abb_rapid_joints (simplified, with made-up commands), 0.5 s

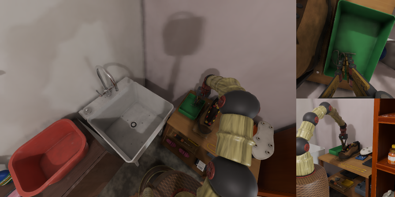R joints -18 42 19 64 0 54 1, 725 231 38, 0 0 -100, -30 95 0, 1. Torso joints 160. Base. Head 39 54. Camera 37 240 841, 46 37 -81, 62 -78 0
MoveAbsJ [-18.4,42.2,19.1,64.2,-0.2,54.3,1.1], v10, fine, tool0;
g_MoveTo 1.0;
Set_torso [159.5];
Set_base [0.0,0.0,0.0];
Set_head [38.6,53.9];

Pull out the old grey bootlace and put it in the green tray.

MoveAbsJ [-18.5,42.2,19.1,64.2,-0.2,54.3,1.1], v10, fine, tool0;
g_MoveTo 29.2;
Set_base [0.1,-0.1,0.0];
Set_head [38.5,53.9];
